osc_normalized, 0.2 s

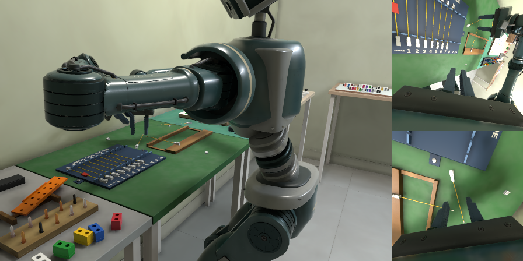R 512 -93 44, 0 1 -100, 87 50 0, 40. L 341 174 190, 0 -70 -71, 0 -71 70, 12. Base. Camera -275 868 446, 46 -83 -30, -87 -49 4

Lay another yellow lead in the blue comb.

[0.013, -0.030, 0.000, 0.000, 0.000, 0.000, 0.28, 0.000, 0.000, 0.000, 0.000, 0.000, 0.000, 0.78, 0.000, 0.000, 0.000]
